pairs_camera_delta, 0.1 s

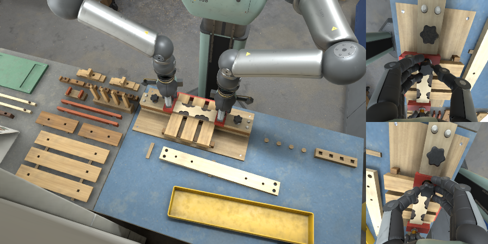R -54 -91 1116, 3 44 90, -1 -90 44, 29, tips 0 -23 145, 23 17 145, 0 24 147, -23 17 145. L 152 -36 1081, 3 45 89, -29 86 -42, 28, tips 0 23 145, 23 -15 145, 0 -23 147, -23 -15 145. Base. Camera 1064, -3 -44 -90

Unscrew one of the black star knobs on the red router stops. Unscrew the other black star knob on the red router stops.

R: position x=-1 y=-1 z=+1 rotation rx=-0.8 ry=-12.9 rz=-26.0 grip=-15 thumb thumb_x=+0 thumb_y=+9 thumb_z=-3 index index_x=+0 index_y=-1 index_z=+0 middle middle_x=+0 middle_y=-9 middle_z=-2 ring ring_x=+0 ring_y=+0 ring_z=+0 | L: position x=-3 y=-2 z=+1 rotation rx=-0.8 ry=-12.9 rz=-26.0 grip=-15 thumb thumb_x=+0 thumb_y=-9 thumb_z=-2 index index_x=+0 index_y=+0 index_z=+0 middle middle_x=+0 middle_y=+11 middle_z=-3 ring ring_x=+0 ring_y=+0 ring_z=+0 | base forward=+0 left=+0 turn_left=+0.0
